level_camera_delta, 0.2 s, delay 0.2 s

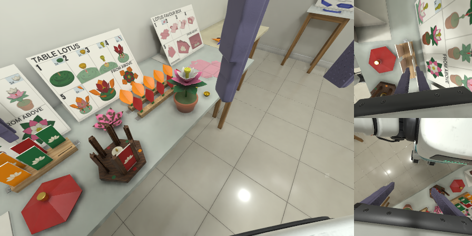R 119 94 139, 0 100 0, -98 0 -18, 128. L -503 374 264, 0 100 0, -73 0 68, 22. Base. Camera 542, 0 75 66, 100 0 0

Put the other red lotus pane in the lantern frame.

R500500500 L492500502500492500501 B500500500
